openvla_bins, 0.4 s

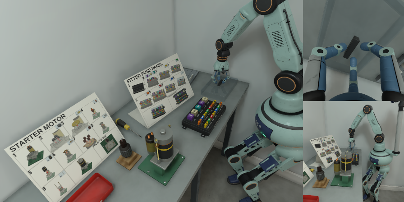R 454 -137 1275, 10 79 60, -78 -31 54, 36, tips 0 -26 146, 23 13 146, -23 13 146. Base. Camera 774, -10 -79 -60

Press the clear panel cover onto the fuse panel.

129 132 132 128 128 128 63 128 130 128 126 127 128 130 127 128 128 128 128
